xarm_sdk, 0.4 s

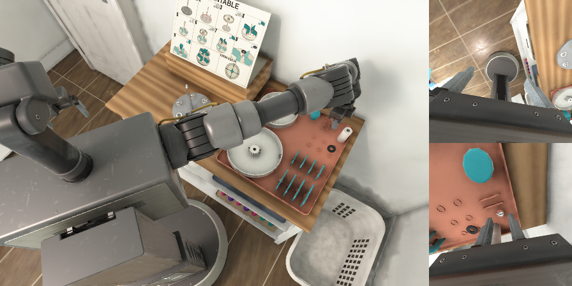R 122 -856 49, -16 -8 -98, 47 -88 0, 32. L 371 110 312, 0 0 -100, 0 -100 0, 110. Base. Camera -242 -226 1003, 44 -11 -89, -35 -93 -6
right.set_servo_cartesian([122.3, -856.2, 49.2, 179.9, 10.2, 28.1])
right.set_gripper_position(250)
left.set_servo_cartesian([371.0, 109.8, 312.0, -180.0, 0.0, 0.1])
left.set_gripper_position(850)
base.move(0.0, 0.0, 0.0)

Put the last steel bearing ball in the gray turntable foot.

right.set_servo_cartesian([121.0, -855.9, 28.6, 179.9, 10.2, 28.6])
left.set_servo_cartesian([371.1, 109.7, 312.0, -180.0, 0.0, 0.1])
base.move(0.2, -0.1, 0.0)
